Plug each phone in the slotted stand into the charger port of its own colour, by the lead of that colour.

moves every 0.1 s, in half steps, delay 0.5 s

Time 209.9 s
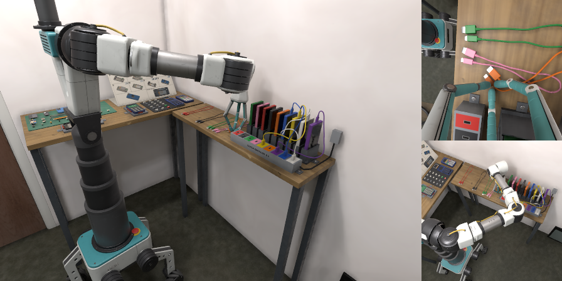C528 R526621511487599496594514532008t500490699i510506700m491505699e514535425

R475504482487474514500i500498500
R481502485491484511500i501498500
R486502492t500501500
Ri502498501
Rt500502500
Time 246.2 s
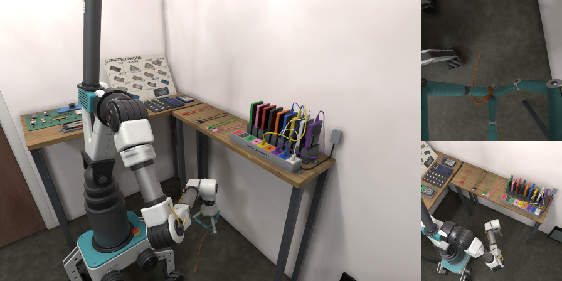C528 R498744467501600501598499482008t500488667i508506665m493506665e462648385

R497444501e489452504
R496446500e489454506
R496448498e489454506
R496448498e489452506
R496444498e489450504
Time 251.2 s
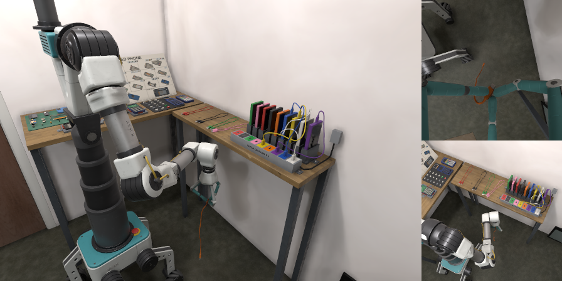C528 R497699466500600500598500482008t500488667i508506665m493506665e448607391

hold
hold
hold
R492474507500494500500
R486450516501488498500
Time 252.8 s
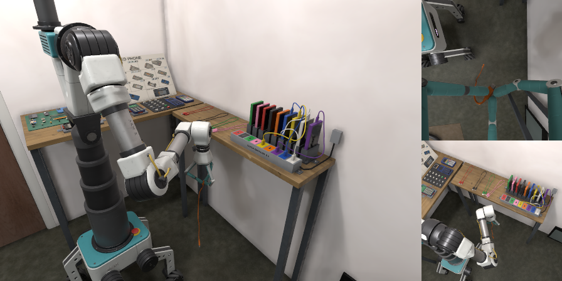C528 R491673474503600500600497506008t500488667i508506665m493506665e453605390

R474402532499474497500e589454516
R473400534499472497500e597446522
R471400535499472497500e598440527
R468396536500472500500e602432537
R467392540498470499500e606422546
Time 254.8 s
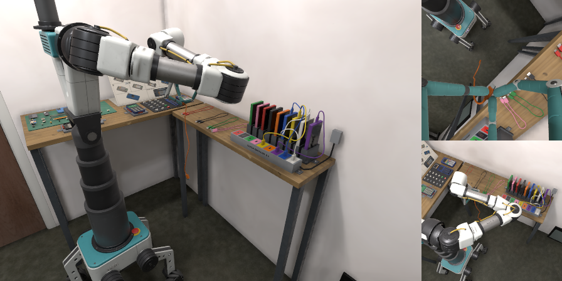C528 R467587507510599506560489579008t500488667i508506665m493506665e513537433

hold
hold
hold
hold
hold
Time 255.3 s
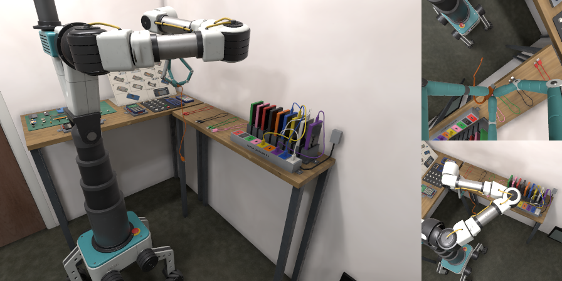C528 R463573513511599507549489587008t500488667i508506665m493506665e513515439

R495498502
hold
hold
hold
hold
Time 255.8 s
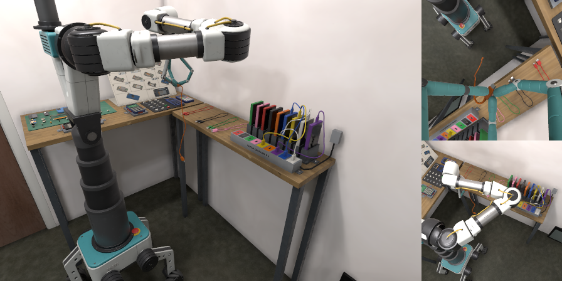C528 R463573513510599507549489587008t500488667i508506665m493506665e513515439

hold
R486462516501488498500
R477428531499478497500
R470404541499470493500e481408537
R469404543498464490500e473398540
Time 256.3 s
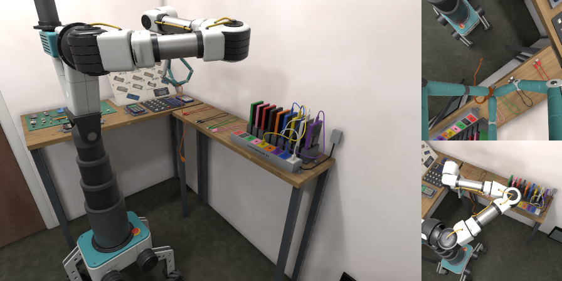C528 R463573513510599507549489587008t500488667i508506665m493506665e513515439

R470408541499460488500e469390530
R471412540498458486500e469408530
R474414539499456484500e465414528
R475414539499456484500e461412522
R476414538499454482500e460420519
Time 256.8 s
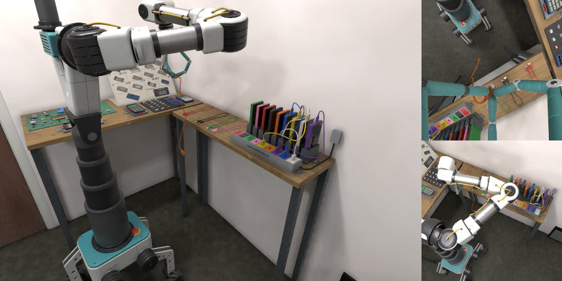C528 R459560519512599508535488593008t500488667i508506665m493506665e510503446

R478414538499454482500e462434520
R476414538499454482500e459430512
R479414541499454482500e457432511
R482418540498456481500e461442513
R486424540497456483500e464448508
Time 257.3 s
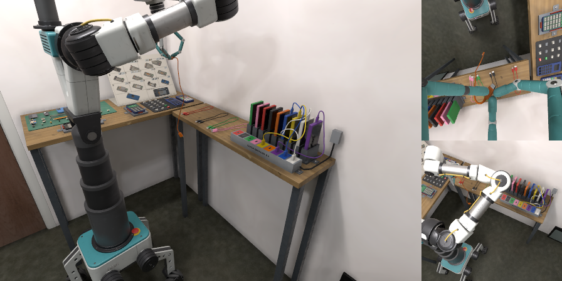C528 R455543528520597512503487599008t500488667i508506665m493506665e502483452

R494434541499458484500e467452500
R504444544500462485500e474464499
R511456543501474489500
R519468541501486494500
R526478540
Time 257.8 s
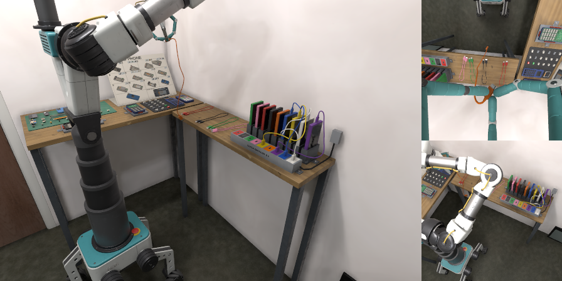C528 R452525536527595518469490595008t500488667i508506665m493506665e493470456

R528484539
R529488537
R532492536
R534496537
R534498535
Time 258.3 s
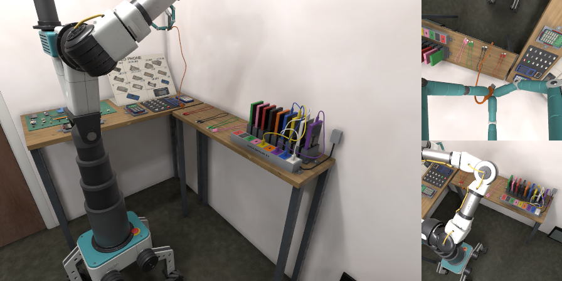C528 R455517545529593523452493588008t500488667i508506665m493506665e489466458

R534498535
R533498535
R533498535e499508513
R533498535e497506512
R522498525
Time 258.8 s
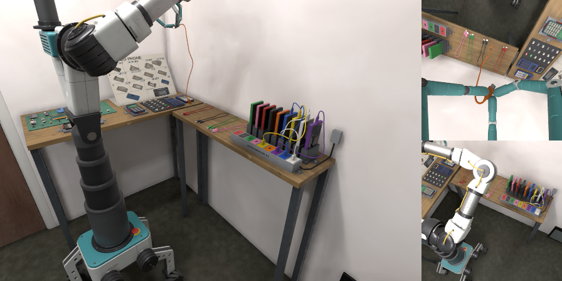C528 R463515553529593523452493588008t500488667i508506665m493506665e489468461

hold
hold
hold
hold
hold
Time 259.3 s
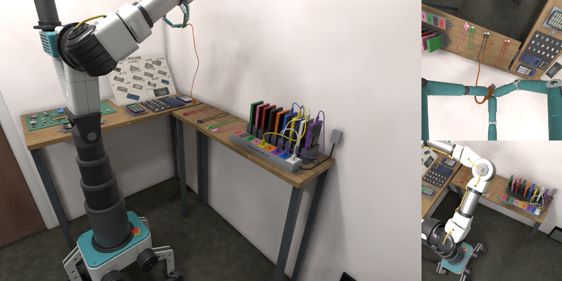C528 R470515560529593523452493588008t500488667i508506665m493506665e489470464

hold
hold
hold
hold
R498498499498500499500
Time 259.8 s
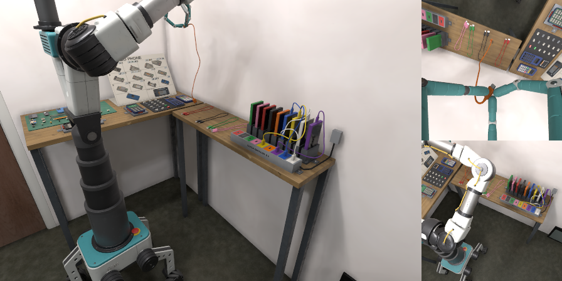C528 R471515560530593523452493588008t500488667i508506665m493506665e489470464

hold
R496498500
hold
hold
hold
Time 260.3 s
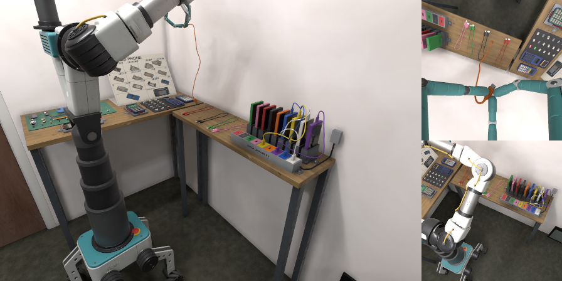C528 R471515560530593523452493588008t500488667i508506665m493506665e489470464

hold
hold
hold
hold
hold
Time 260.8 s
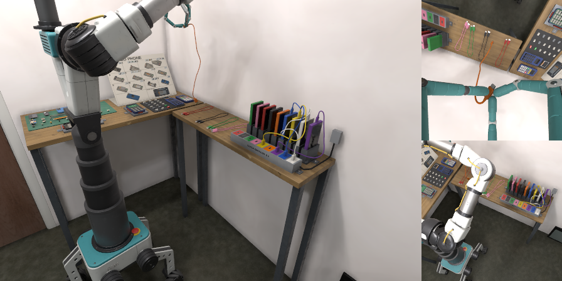C528 R471515560530593523452494588008t500488667i508506665m493506665e488470464

hold
hold
hold
hold
hold
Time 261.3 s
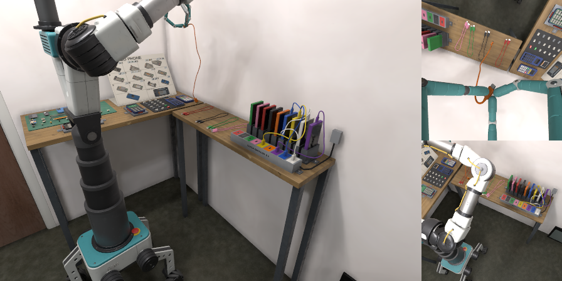C528 R471515560530593523452494588008t500488667i508506665m493506665e488470464

R504520506
R510540511
R515560516
R517564516
R517564516
R517564516502498501500
R518562519
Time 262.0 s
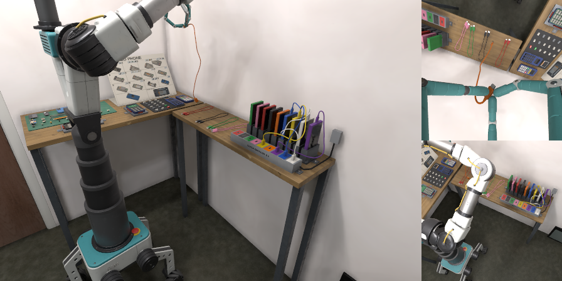C528 R471517561530593523452494588008t500488667i508506665m493506665e489471464

R521562521e515532505
R525560522
R530558527
R533560528
R536556532
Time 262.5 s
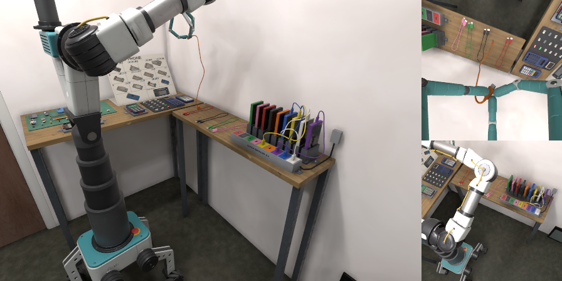C528 R475530564529593523452493587008t500488667i508506665m493506665e493479466

R538556533
R538554533
R538556533
R538554533
R538554533
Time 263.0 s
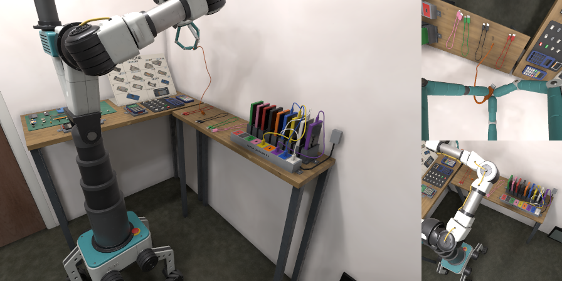C528 R482543569529593523452493587008t500488667i508506665m493506665e495486468

R538554533e499532517
R536556532
R532556532
R523560530498498499500
R515560529498496499500
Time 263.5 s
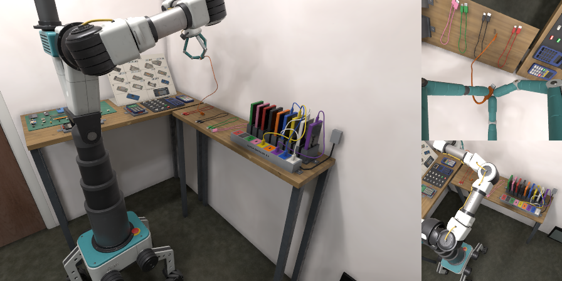C528 R491555576529593523452493587008t500488667i508506665m493506665e496494472

R504564526496492498500
R495564522496490500500
R486566516496490500500
R482564510495490502500e493530516
R477566498494490504500
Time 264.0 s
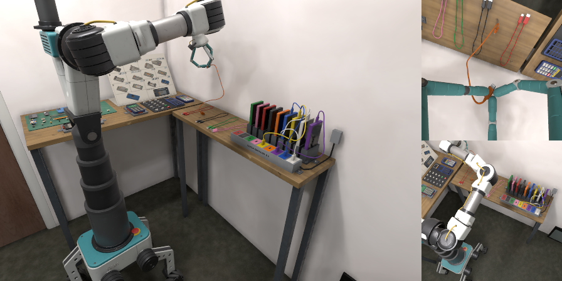C528 R498568583529593523451494587008t500488667i508506665m493506665e495501477

R473564488493492506500
R466562478492494507500
R466560473490494508500
R465558471490494508500
R464558468490494508500
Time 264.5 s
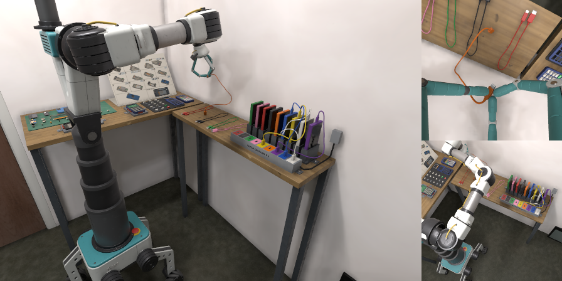C528 R497582587527594521446496584008t500488667i508506665m493506665e493508481

R464558468491494509500
R465558466491494509500e507528494
R467556467491494509500e505522494
R467552467491496509500e504524495
R466546469491498509500
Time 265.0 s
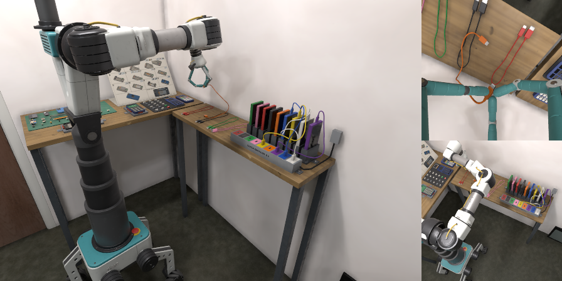C528 R490595582520597516442499581008t500488667i508506665m493506665e494514480

R466544469491498509500
R469540471491498509500
R470540469491500509500
R470538469493500510500
R470538469494500508500
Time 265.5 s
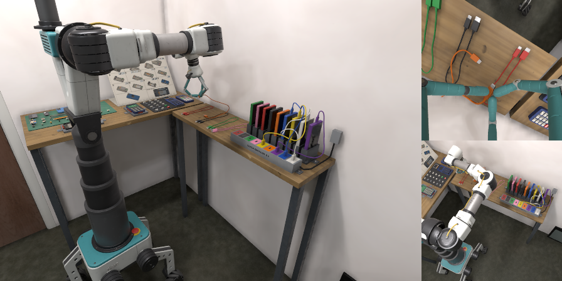C528 R483607575513598511439499579008t500488667i508506665m493506665e496520479

R470538469494500508500
R470538469492500507500
R470538469491500509500
R469536471494500508500
R479524479495500506500
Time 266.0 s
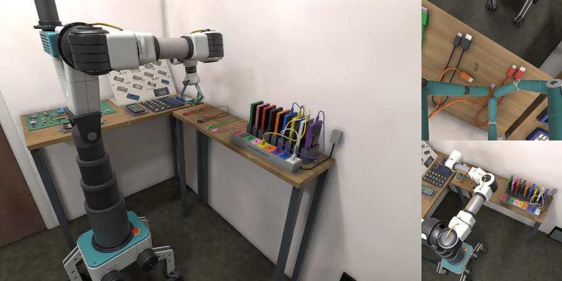C528 R476616568507600506438500579008t500488667i508506665m493506665e497525477

hold
hold
hold
hold
R499504497e501498498
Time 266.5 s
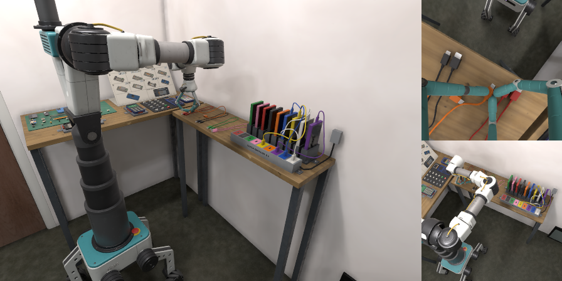C528 R470624561501600501438500579008t500488667i508506665m493506665e497530475

R502510495
R504514491
R504514491
R503512493
R500510496
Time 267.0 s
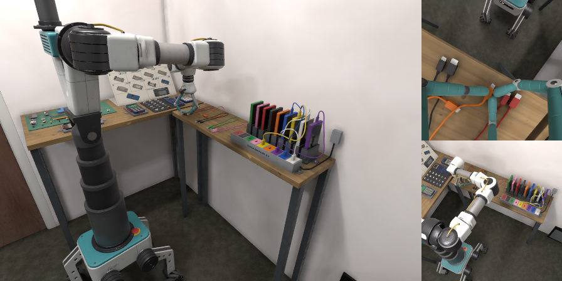C528 R470626560499600500438500579008t500488667i508506665m493506665e497530475

R498506499
hold
hold
hold
Rt500501499i501500500m498500500
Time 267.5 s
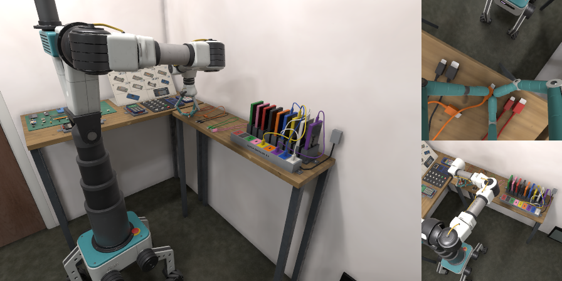C528 R471629559499600500438500579008t500488667i508506665m493506665e498531474

R498500499t500495500i506503501m493502501
Rt500492501i510505502m489504502
Rt500491502m490504502
Rt500495501m495503501
Rt500499500
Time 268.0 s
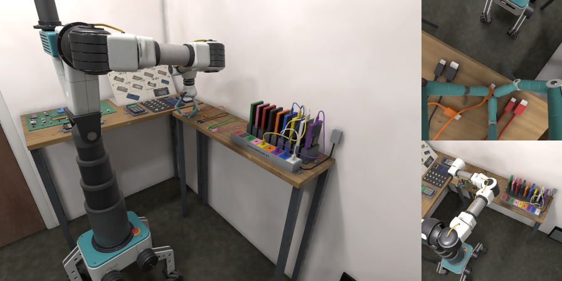C528 R471629559499600500438500579008t500488667i508506666m493506665e498531474

hold
hold
hold
R497488501
R497480501
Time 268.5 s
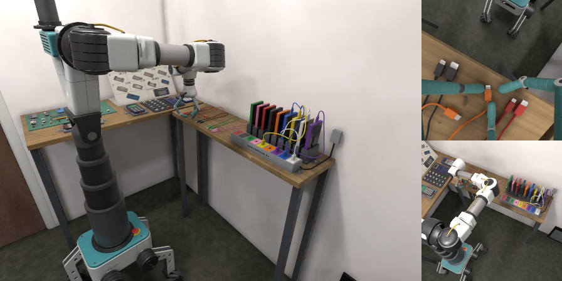C528 R471629559499600500438500579029t500479668i518511667m482510667e498531474

R497472501
R498466499
R498452499
R497436501
R496426500e507458494
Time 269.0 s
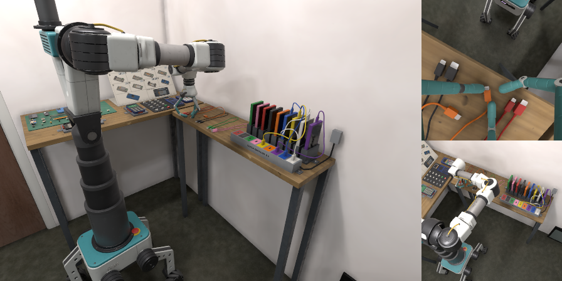C528 R471628559499600500438500579029t500479668i518511667m482510667e498531474

R497428501e505458494
R496448500e503470499
hold
hold
hold
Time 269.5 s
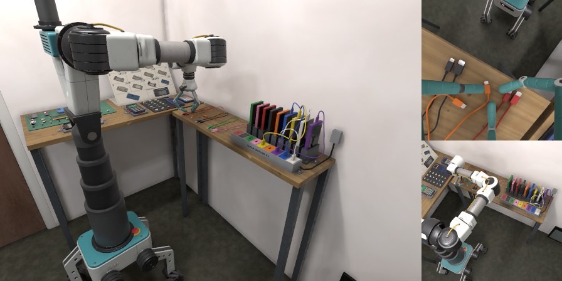C528 R471618559500600500438500579029t500479668i518511667m482510667e499525473

hold
hold
Rt500497504i503501504m498501504
Rt500481519i516509519m485509519
Rt500454530i539522530m461522530
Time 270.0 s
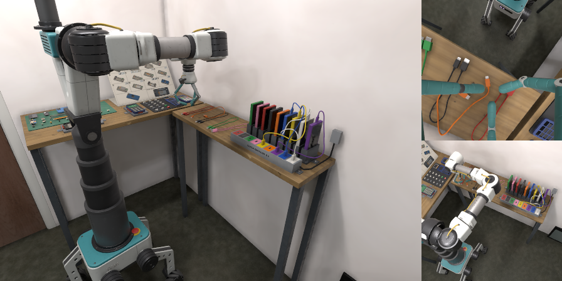C528 R471612559499600500438500579029t500479668i518511667m482510667e500521473

Rt500439525i548528526m452528526
Rt500451511i540523512m460523512
Ri527515501m474515501
Rt500490499
hold
Ri501501500m498501500
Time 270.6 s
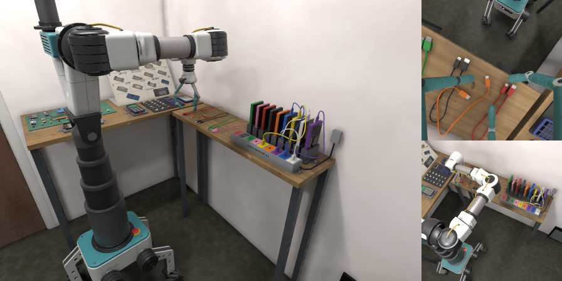C528 R471612559499600500438500579121t500431699i557533698m443533698e500521473

R498496499500504500500t500506500i494497500m506497500
R500494500496512498500t500512500i489494500m511494500
R501494503495520498500t500511500i490494500m510494500
R503492503492524499500t500511500i490494500m510494500
R502494505492526499500t500511500i490494500m510494500
R503492503492526499500t500511500i490494500m510494500
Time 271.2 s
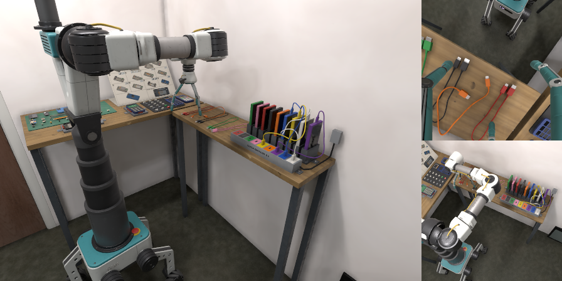C528 R471612559499600500438500579175t500404700i584548699m417548699e500521473

R503492503492526499500t500511500i490494500m510494500
R503492503492526499500t500511500i490494500m510494500
R503494503492526499500t500511500i490494500m510494500
R505494504492526499500t500511500i490494500m510494500
R503494503492526499500t500511500i490494500m511494500
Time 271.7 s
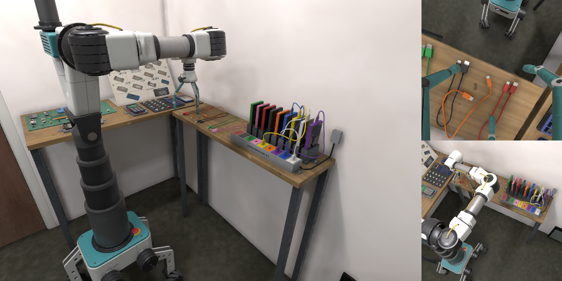C528 R472611559500600495450504587138t500424700i565537700m435537700e498521476

R503496503492524499500t500511500i490494500m511494500
R503496503493524497500t500511500i489494500m510494500
R504496502493524497500t500512500i489494500m510494500e487494514
R504496502492526499500t500512500i489494500m510494500
R503496503492526499500t500512500i489494500m510494500
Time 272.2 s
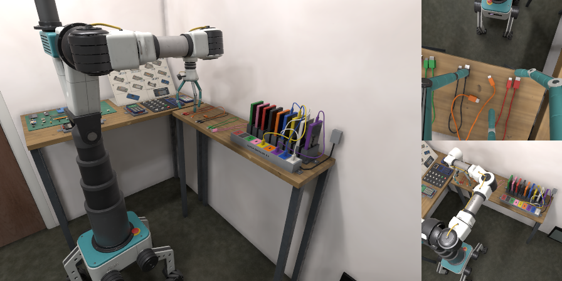C528 R473610559499599490468510594101t500442700i549528700m451528699e495521479

R503500503492526499500t500513500i489494500m510494500
R505500504492526499500t500513500i489494500m511494500
R503500503492526499500t500513500i489494500m511494500
R503498503492526499500t500507500i495497500m506497500
R504500502492526499500t500514496i484491495m516491495
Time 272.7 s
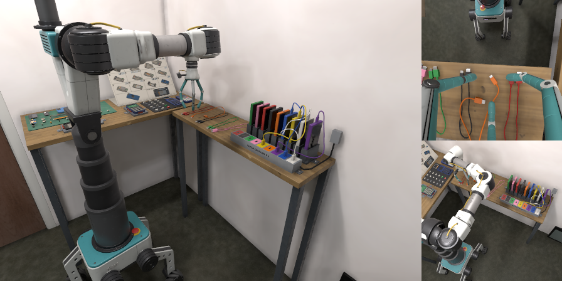C528 R474609560498599484485515598063t500461700i533519700m468518700e493520482

R505500502492526499500t500503500i498499500m502499500
R505500502493524497500t500509498i490494497m510494497
R505502504493524497500t500523491i473484487m527484487
R504502502492524499500t500498501i503501502m497501502
R504504502492526499500i510506504
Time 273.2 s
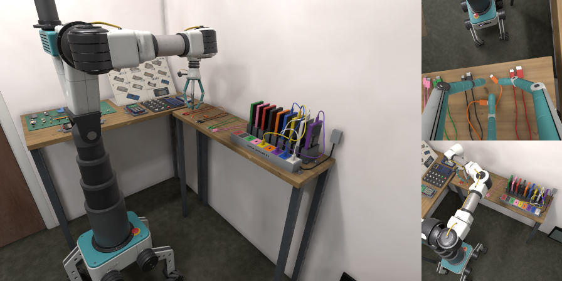C528 R475610560495598479504521598028t500480700i518510700m482510699e490521486

R504502502492526499500
R504502502492526499500i504503501m496503501
R503502503494522499500
hold
hold
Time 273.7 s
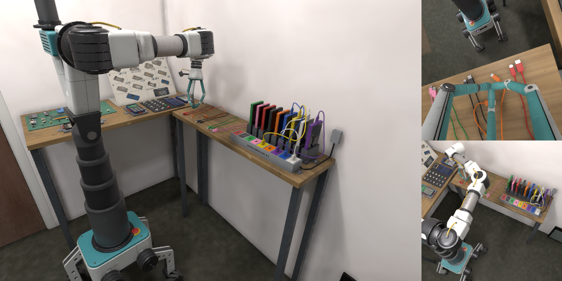C528 R477610560492596474521527594004t500490697i507503697m493503697e487523488

hold
hold
hold
hold
R499496497
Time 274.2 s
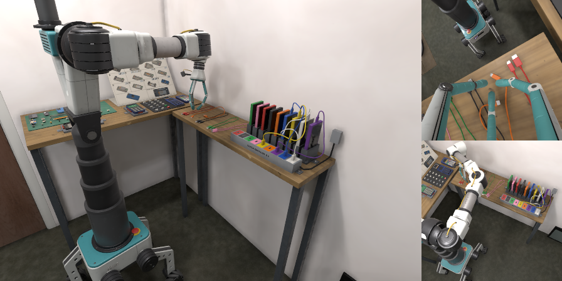C528 R477611561488595472535531588020t500484700i514508699m486508700e485524490

Re498494504
hold
hold
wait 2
R489514504498492499500t500503500i498499500m503499500
R485530509498486499500t500505500i496498500m505498500
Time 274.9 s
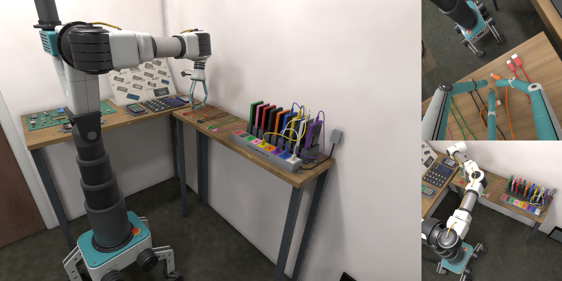C528 R478611560488595471536531588020t500484700i514508699m486508700e485523490

R479544512498480499500t500505500
R478544514501480498500t500502499m502498499
R484538510501486498500t500508497i490494496m510494496
R489530504t500502499i498499499m502498499
R497520503t500508498i491495497m510494497
R498514499t500497502i503502502m496502502
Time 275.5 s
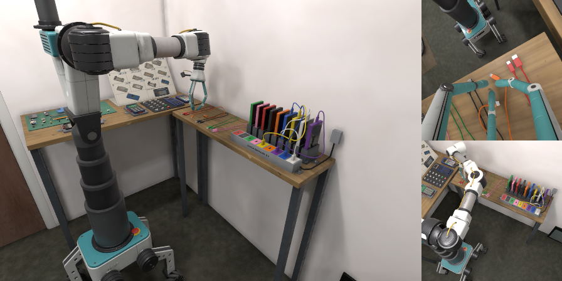C528 R476614561490595470531532590013t500487700i512507699m489507700e482526493

R496508498
R495502496
R491502487500502500500t500496501
R488502479500504500500
R484502473500506500500
